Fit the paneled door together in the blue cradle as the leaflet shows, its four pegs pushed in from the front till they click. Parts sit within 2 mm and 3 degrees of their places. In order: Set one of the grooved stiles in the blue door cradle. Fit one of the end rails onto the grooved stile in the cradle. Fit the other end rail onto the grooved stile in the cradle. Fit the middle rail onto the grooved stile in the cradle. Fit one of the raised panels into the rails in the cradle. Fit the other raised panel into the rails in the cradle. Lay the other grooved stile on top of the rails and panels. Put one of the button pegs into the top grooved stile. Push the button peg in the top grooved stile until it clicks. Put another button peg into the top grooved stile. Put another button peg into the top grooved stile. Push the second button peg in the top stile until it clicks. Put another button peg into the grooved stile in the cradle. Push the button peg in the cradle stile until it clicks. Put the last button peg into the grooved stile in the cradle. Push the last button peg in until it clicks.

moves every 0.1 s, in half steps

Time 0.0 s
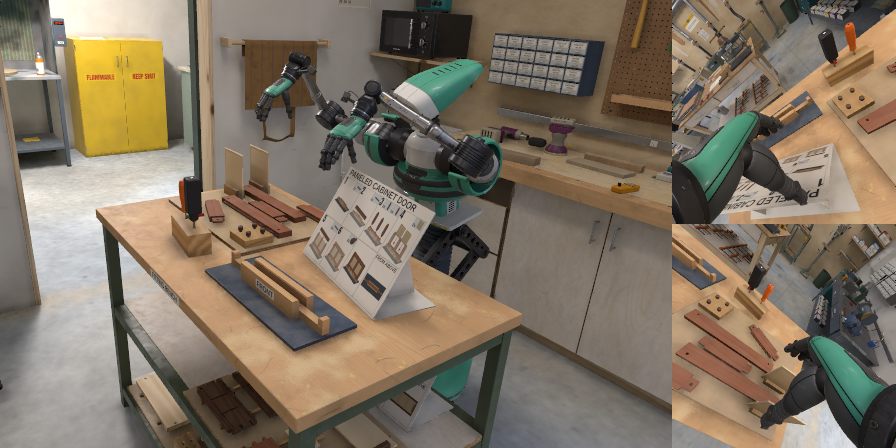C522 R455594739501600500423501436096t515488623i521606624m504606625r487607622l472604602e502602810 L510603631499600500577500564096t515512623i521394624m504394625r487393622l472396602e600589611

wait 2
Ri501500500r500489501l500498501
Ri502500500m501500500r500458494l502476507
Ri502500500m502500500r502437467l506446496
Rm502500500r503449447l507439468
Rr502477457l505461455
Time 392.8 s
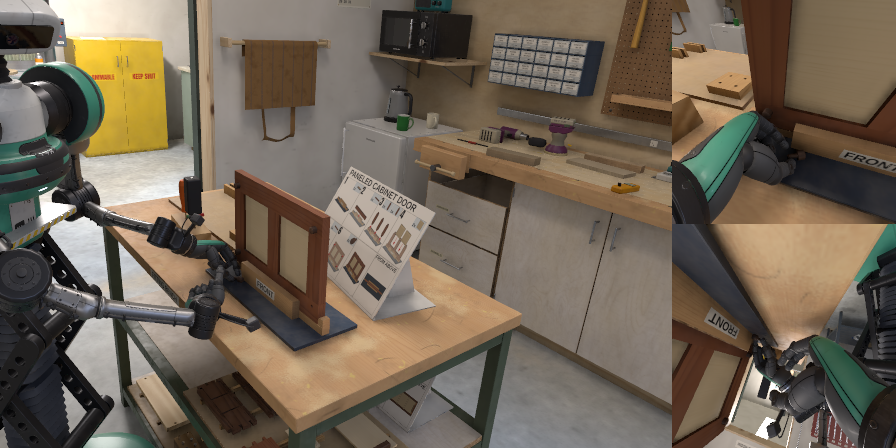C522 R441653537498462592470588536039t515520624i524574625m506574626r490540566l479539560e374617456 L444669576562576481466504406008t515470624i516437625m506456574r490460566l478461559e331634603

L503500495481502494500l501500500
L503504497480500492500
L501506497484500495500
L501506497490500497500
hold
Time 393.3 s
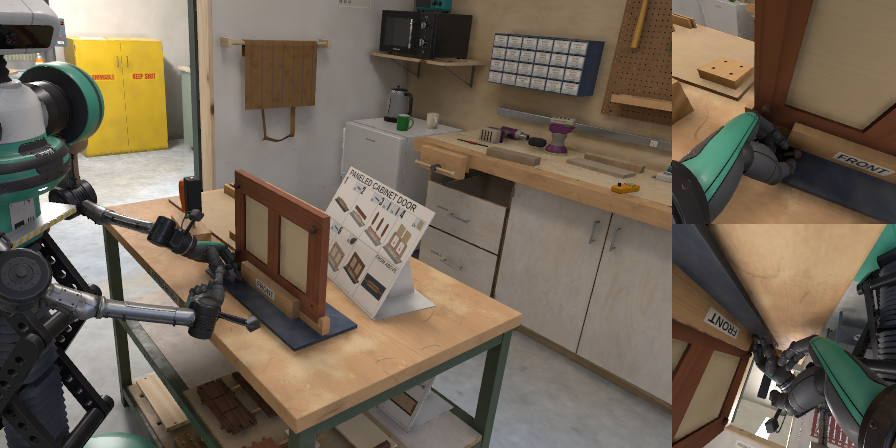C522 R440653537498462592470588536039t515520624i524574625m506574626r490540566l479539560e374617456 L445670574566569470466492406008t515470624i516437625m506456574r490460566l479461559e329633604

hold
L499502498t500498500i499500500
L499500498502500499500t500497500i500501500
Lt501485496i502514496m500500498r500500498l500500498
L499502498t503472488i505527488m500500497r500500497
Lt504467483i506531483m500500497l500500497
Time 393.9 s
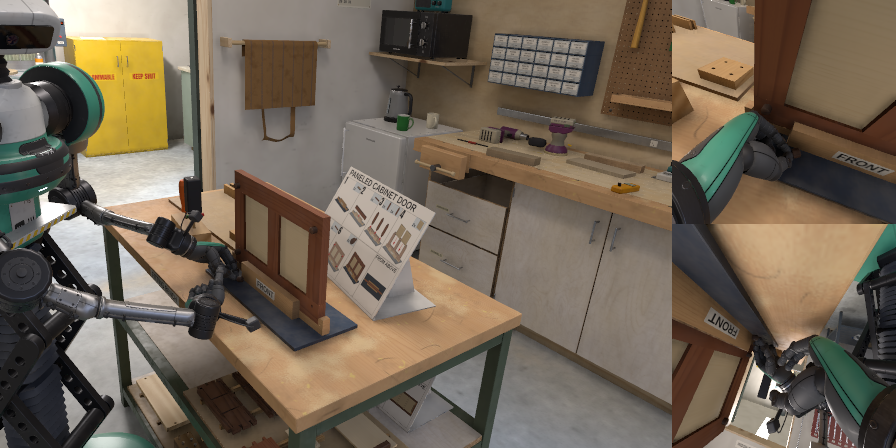C522 R441653537498462592470588536039t515520624i524574625m506574626r490540566l479539560e374617456 L445670574567569471466493406000t516458621i517448622m506456572r491460564l479461558e328633604

Lt502481491i503517491m500500497r500500497l501500497
L502502499t501488495i502512495m500500497r500500497
Lt500490496i501510496m500500497l501499498
Lt500492497i501509497m500500497r499500497l500500498
Lt500497499i501504499m500500497l500500498
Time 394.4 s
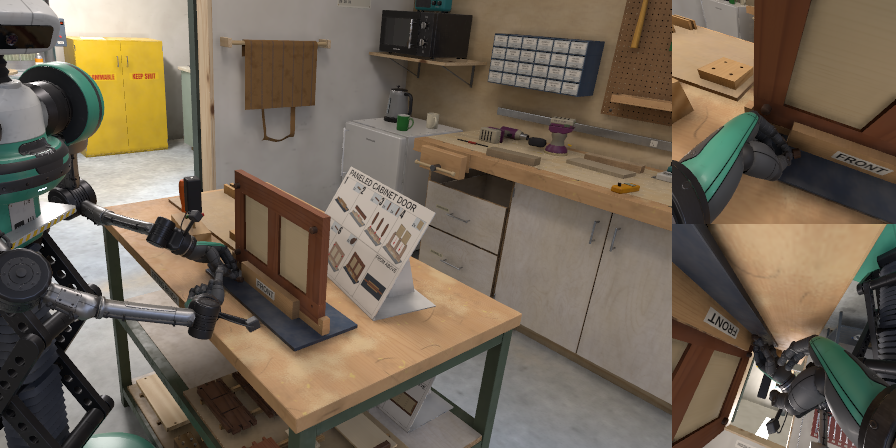C522 R440653537498462592470588536039t515520624i524574625m506574626r490540566l479539560e374617456 L445670574567569471466493406000t516457621i517447623m506456568r491460560l479460554e328633604

Lt499502501i500499501m500500497r500500497l500500498
Lm500500497r500499498l500499499
Lt499503502i499498501m500500499r500498499
L497502499t499504502i499497501m500500501r499498501l500499501
L494502496t499505502i499496501m500500503r500499502l500500502
L492502494m500501504r500500503l500501503
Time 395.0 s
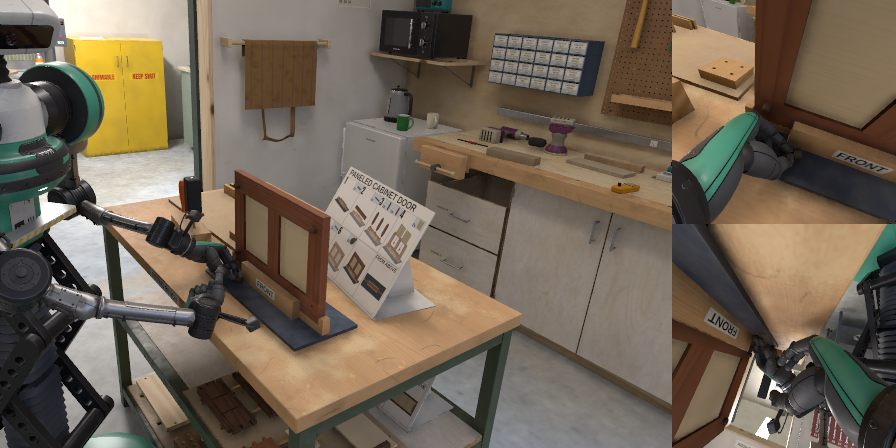C522 R441653537498462592470588536039t515520624i524574625m506574626r490540566l479539560e374617456 L444670574566569471466493406000t516461623i516444624m506456566r490458559l478459553e328633604

L492500494r500501503
L490500495t499504501i499496501m500500505r500501505l500501504
L490500495i499497501m500500505r500501505l501501504
L492500496m500500505r500501503
Lm500500502r500500502
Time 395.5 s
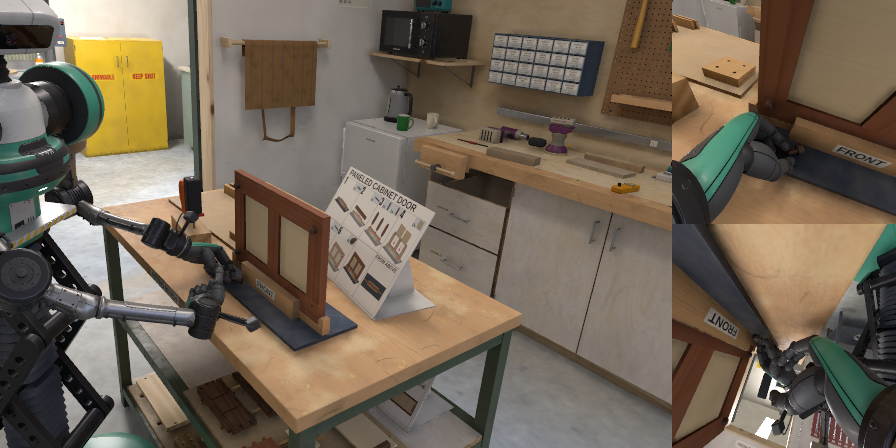C522 R441653537498462592470588536039t515520624i524574625m506574626r490540566l479539560e374617456 L442670572566569471466493406002t515466624i516440625m506457573r490460565l479461559e326633603

Lt500501500
L500500500
L501498502
L501498504i500499501
L505498503
L508498499
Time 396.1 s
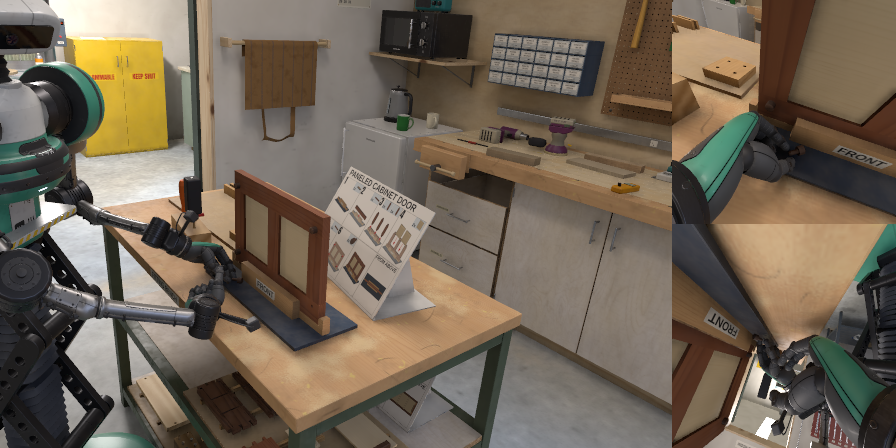C522 R441653537498462592470588536039t515520624i524574625m506574626r490540566l479539560e374617456 L442670573566569471466493406003t515467625i516440626m506457574r490460566l479461559e326633603

L511498496i500500499
L511498496
L504500494
L500500494
L497498491
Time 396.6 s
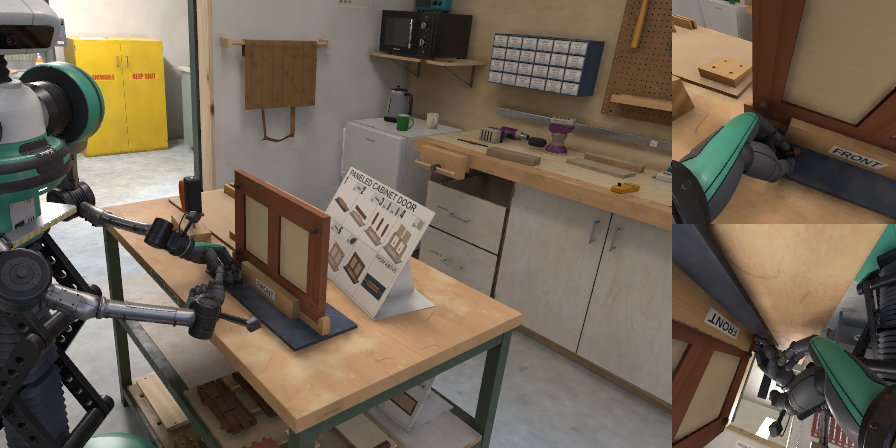C522 R441653537498462592470588536039t515520624i524574625m506574626r490540566l479539560e374617456 L444669572566569471466493406003t515467625i516440625m506456574r490460566l479461559e328634602

L496498489
L496500489
L497500491
L497500491
L496500489
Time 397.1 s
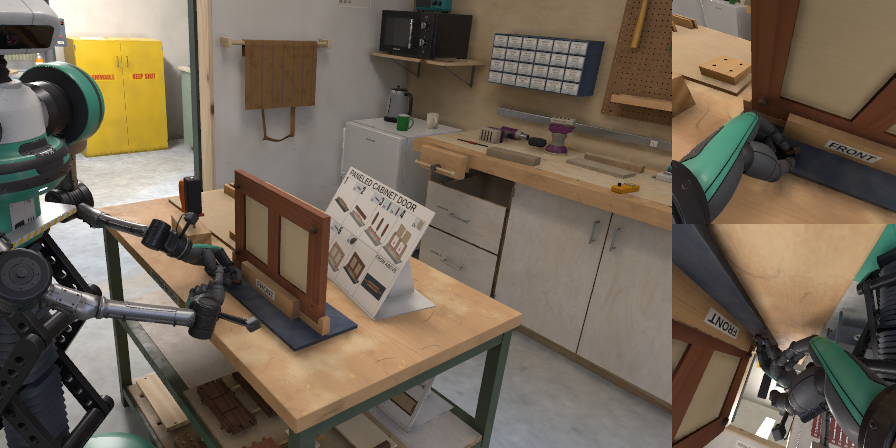C522 R441653537498462592470588536039t515520624i524574625m506574626r490540566l479539560e374617456 L443669569566569471466493406003t515467625i516440625m506456574r490460566l479461559e328634600

L496500489
L497498491
L497498492
L498498494
L499500496
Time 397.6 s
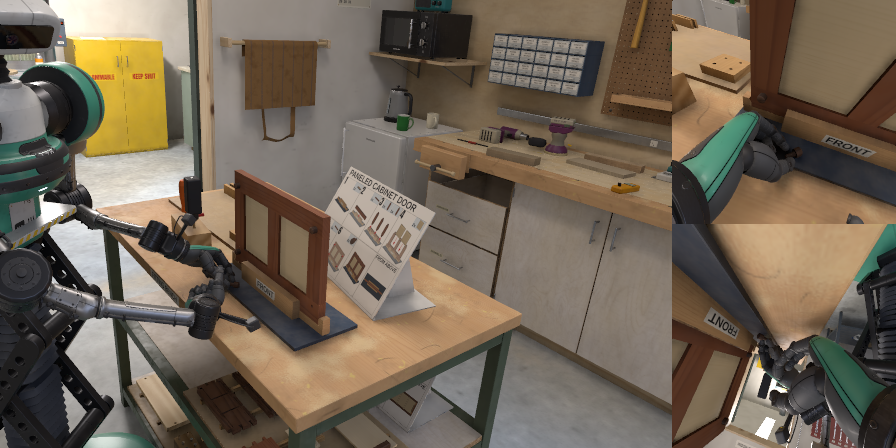C522 R441653537498462592470588536039t515520624i524574625m506574626r490540566l479539560e374617456 L442669566566569471466493406003t515467625i516440625m506456574r490460566l479461559e327634599

hold
hold
hold
hold
hold
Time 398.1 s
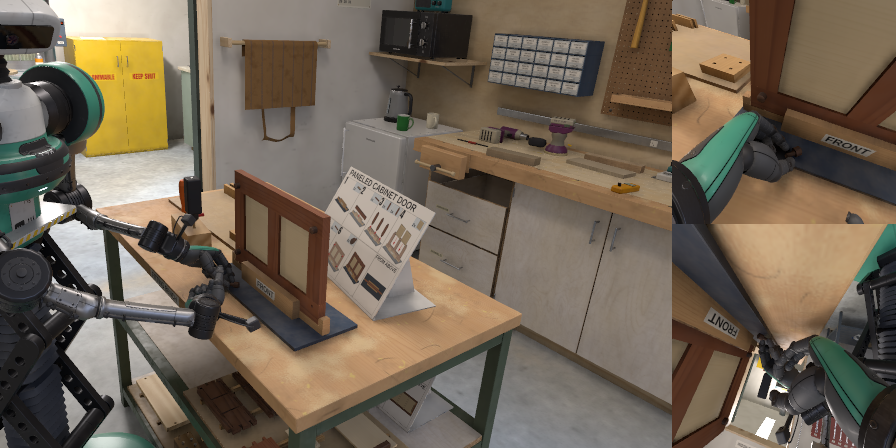C522 R441653537498462592470588536039t515520624i524574625m506574626r490540566l479539560e374617456 L442669566566569471466493406003t515467625i516440625m506456574r490460566l479461559e327634599

hold
hold
hold
hold
hold
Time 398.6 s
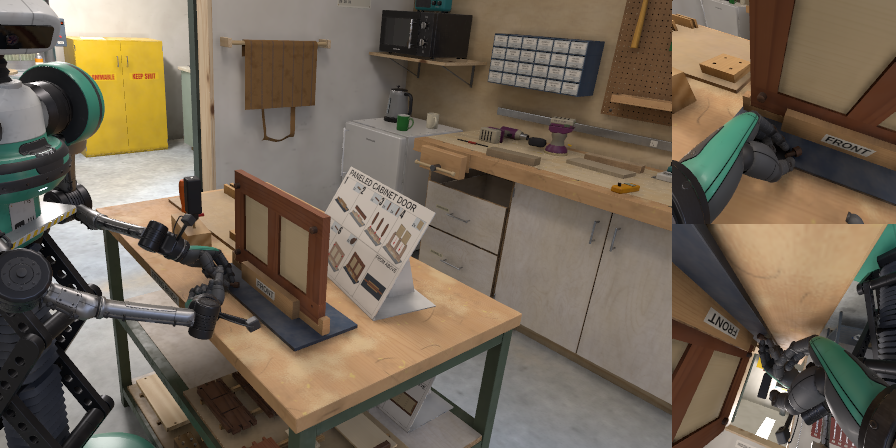C522 R441653537498462592470588536039t515520624i524574625m506574626r490540566l479539560e374617456 L442669566566569471466493406003t515467625i516440625m506456574r490460566l479461559e327634599

hold
hold
hold
hold
hold
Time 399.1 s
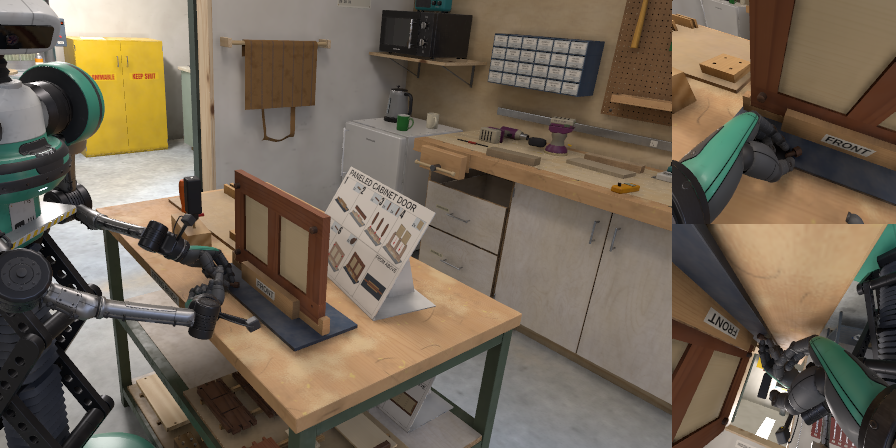C522 R441653537498462592470588536039t515520624i524574625m506574626r490540566l479539560e374617456 L442669566566569471466493406003t515467625i516440625m506456574r490460566l479461559e327634599

hold
Lt500501500i500499500
Lt500506500i499494500
hold
hold
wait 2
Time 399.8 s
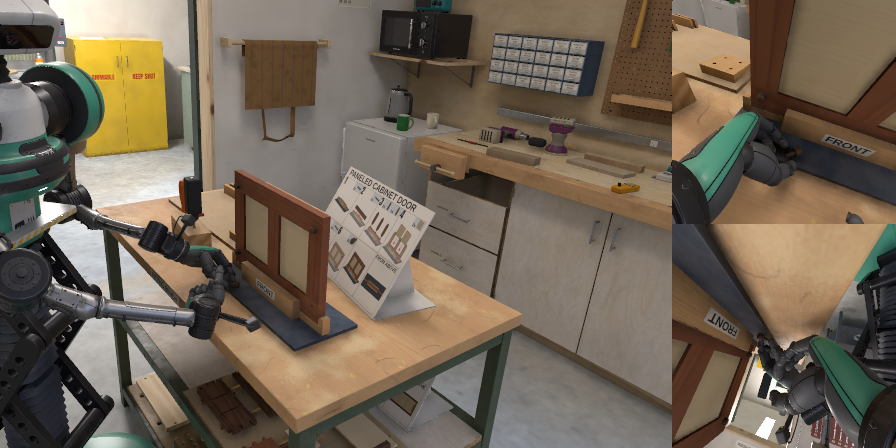C522 R441653537498462592470588536039t515520624i524574625m506574626r490540566l479539560e374617456 L442669566566569471466493406012t515472624i515434625m507456574r490460566l479461559e327634599

Le506500504
L501498497505496509500e524504502
L505496496510490518500e546508497
L506494494514486523500e559508488
L508494493517484526500e566506482
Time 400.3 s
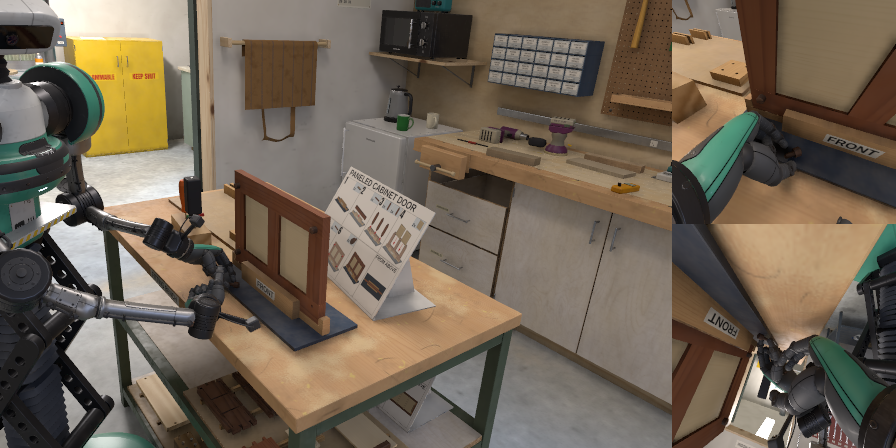C522 R441653537498462592470588536039t515520624i524574625m506574626r490540566l479539560e374617456 L443669566560577479472496404012t515472624i515434625m507456574r490460566l479461559e335635598

L508496493515486526500e569504481
L511496494512488523500e564502485
L511498496509492514500e546500486
L513500496e526498489
L514502497501500502500e518498498
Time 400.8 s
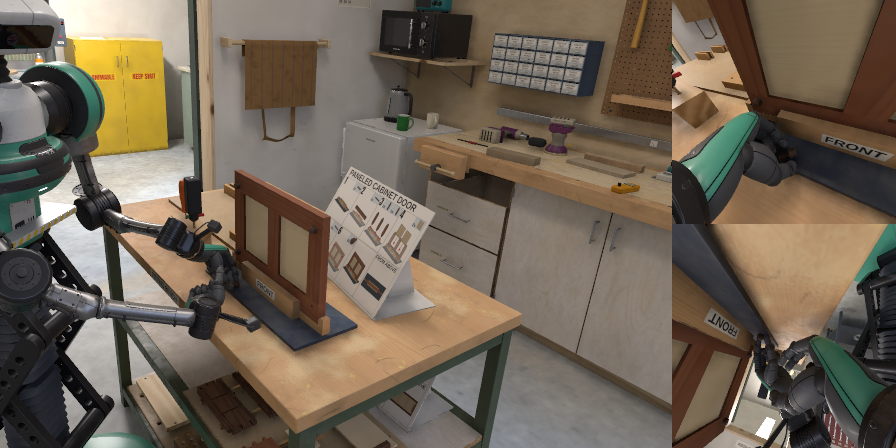C522 R441653537499462592470588536039t515520624i524574625m506574626r490540566l479539560e374617456 L446669565548587492481502402012t515472624i515434625m507456574r490460566l479461559e349636594

L514500497e518498504
L508500499e512498504
hold
hold
hold
L500500500498500501500
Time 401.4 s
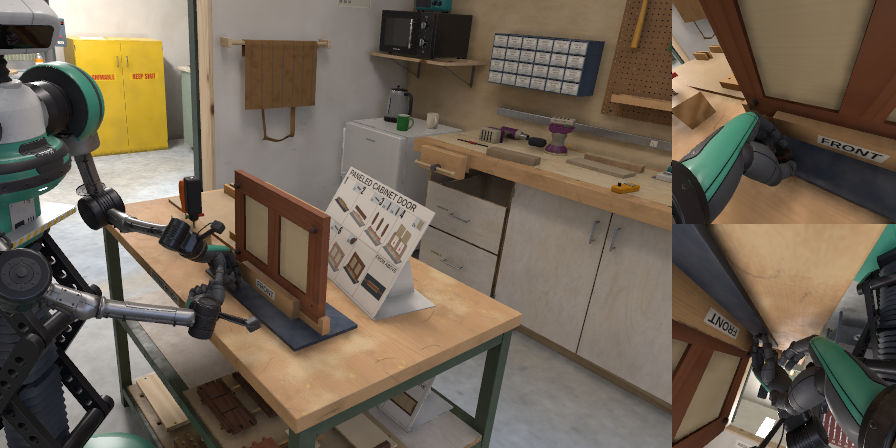C522 R441653537498462592470588536039t515520624i524574625m506574626r490540566l479539560e374617456 L447669564548587492481501402012t515472624i515434625m507456574r490460566l479461559e352635595

L500502500496500501500
L500502500496500501500
hold
hold
Lt500494500i500504500
hold
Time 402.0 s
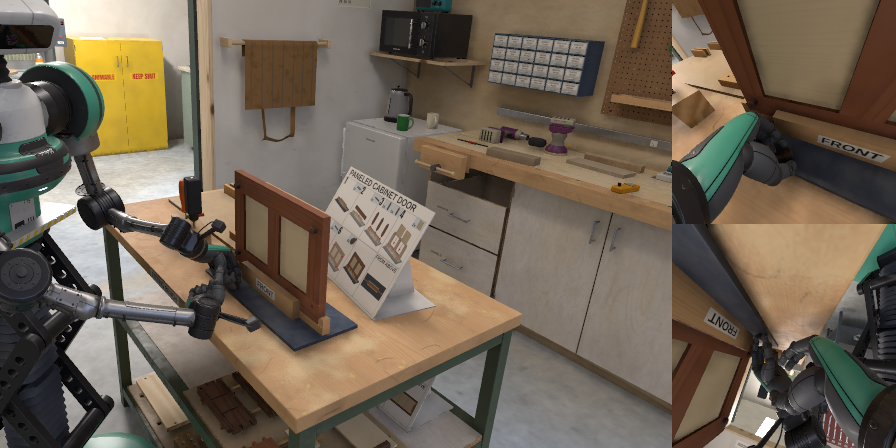C522 R441653537498462592470588536039t515520624i524574625m506574626r490540566l479539560e374617456 L447669564547587490481499402011t515472625i515435625m507456574r490460566l479461559e351635595

hold
Lt500495500i501504500
Lt499495500i500504500
Lt499499500i500501500
Lt500495498i501504498m500500499r500500499
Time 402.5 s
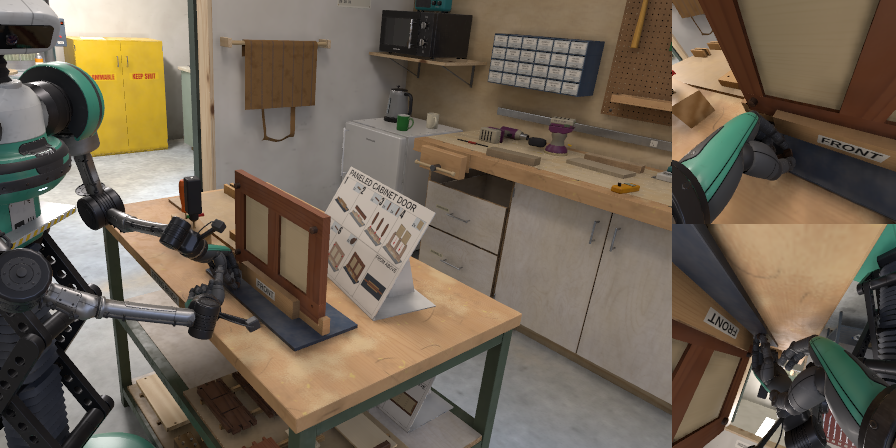C522 R441653537498462592470588536039t515520624i524574625m506574626r490540566l479539560e374617456 L447669564548587490481499402004t516466625i515438626m507457574r490460566l479461559e351635595

Lt500491496i501508497m500500497r500500497l500500498
Lt500493497i501506498l501500497
Lt500497499i500503499m500500497r500500497
Lm500500497r500500497l500500498
Lm500500497l500499498
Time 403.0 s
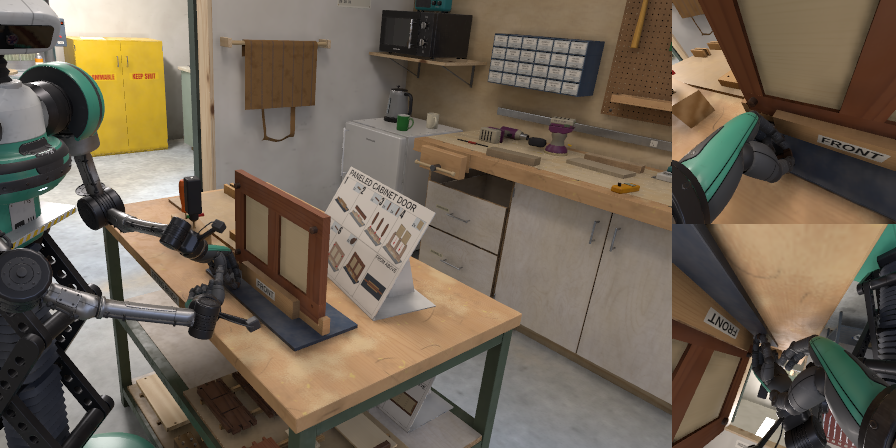C522 R441653537498462592470588536039t515520624i524574625m506574626r490540566l479539560e374617456 L447670564547587490481499402003t515466624i515439625m507456570r490460562l479461556e351635595

L500500500r500499498
L500498500
L500492500
L499486503500502500500
L495482504500506500500
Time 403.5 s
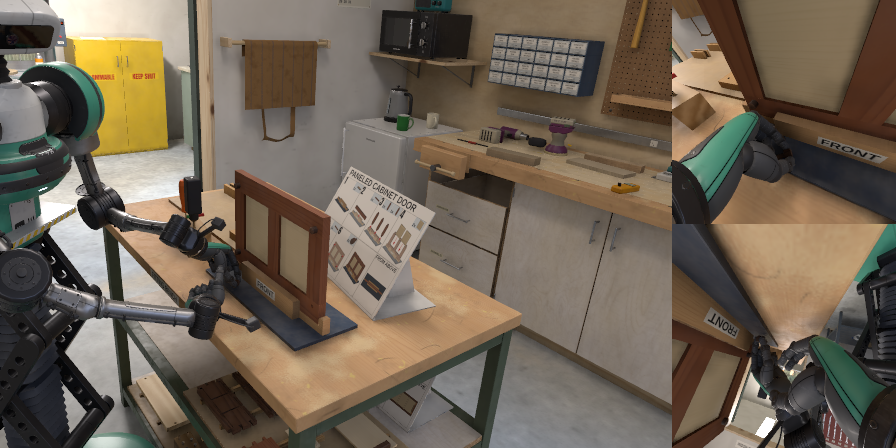C522 R441653537498462592470588536039t515520624i524574625m506574626r490540566l479539560e374617456 L447668565547587490480499402003t515466624i515439625m507456568r490459561l479460555e351635595

L491484505500514500500
L486488509500522500500
L481494513500528500500
L478496516500534500500
L477498514500536500500e471478575
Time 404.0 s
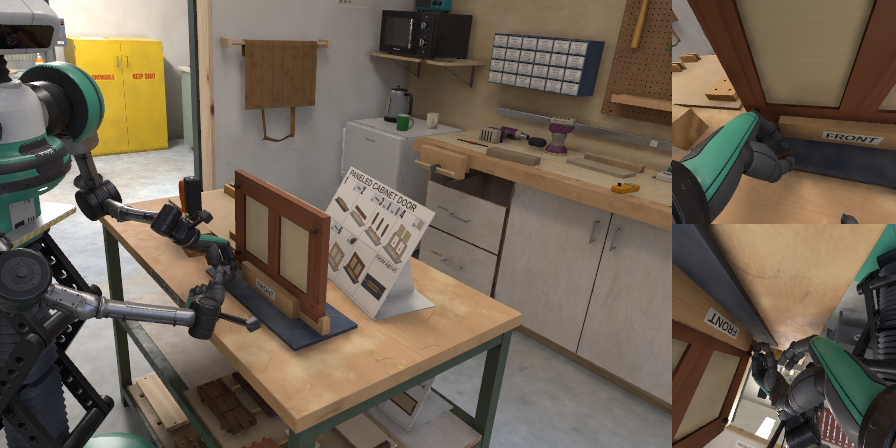C522 R441653537498462592470588536039t515520624i524574625m506574626r490540566l479539560e374617456 L443665567544588480460500408003t515466624i515439625m507456568r490459561l479460555e345633606

L477498514499538498500
L477498514500538500500
L478496516500538500500
L477498514500538500500
L477500514498536501500
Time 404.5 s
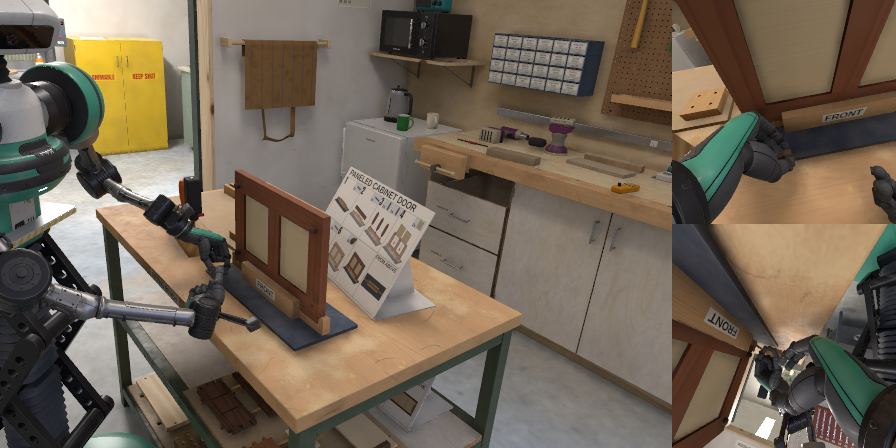C522 R441653537498462592470588536039t515520624i524574625m506574626r490540566l479539560e374617456 L436665570535588467431500428003t515466624i515439625m507456568r490459561l479460555e339624626

L478502516498536501500
L478504516500538500500e498436568
L477504514500538500500e505432566
L477504514500538500500t501495499
L477504514500536500500t501496499
